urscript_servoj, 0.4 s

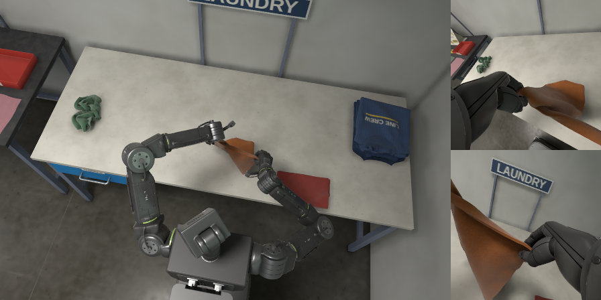R joints 47 43 -44 131 24 -79 77, 528 -107 1084, 37 37 -85, 93 -17 33, 0, tips 13 35 103, 15 49 105, 3 48 104, -10 43 102, -23 46 92. L joints 137 20 -125 96 108 -72 118, 537 70 1176, 0 -34 -94, -63 -73 26, 0, tips 11 -49 98, 18 -46 105, 3 -44 104, -11 -41 102, -24 -42 92. Torso joints 756. Base. Camera -155 -62 2467, 45 6 -89, 18 -98 2
servoj([0.8137, 0.7514, -0.7743, 2.2826, 0.4135, -1.3834, 1.3491]) # right
rq_move(254) # right
set_thumb([0.013, 0.035, 0.103]) # right
set_index([0.015, 0.049, 0.105]) # right
set_middle([0.003, 0.048, 0.104]) # right
set_ring([-0.010, 0.043, 0.102]) # right
set_little([-0.023, 0.046, 0.092]) # right
servoj([2.3935, 0.3485, -2.1826, 1.6787, 1.8783, -1.2565, 2.0680]) # left
rq_move(255) # left
set_thumb([0.011, -0.049, 0.098]) # left
set_index([0.018, -0.046, 0.105]) # left
set_middle([0.003, -0.044, 0.104]) # left
set_ring([-0.011, -0.041, 0.102]) # left
set_little([-0.024, -0.042, 0.092]) # left
set_torso([0.756])
set_base([0.000, 0.000, 0.0000])

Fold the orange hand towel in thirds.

servoj([1.4148, 0.8374, -1.0556, 2.1696, 0.9202, -1.4500, 1.2614]) # right
rq_move(255) # right
set_thumb([0.016, 0.058, 0.091]) # right
set_index([0.016, 0.034, 0.099]) # right
set_middle([0.004, 0.042, 0.101]) # right
set_ring([-0.010, 0.044, 0.102]) # right
set_little([-0.023, 0.045, 0.092]) # right
servoj([2.4661, 0.3991, -2.1739, 1.6787, 1.9235, -1.3063, 2.0133]) # left
set_thumb([0.016, -0.060, 0.091]) # left
set_index([0.016, -0.031, 0.098]) # left
set_middle([0.004, -0.038, 0.101]) # left
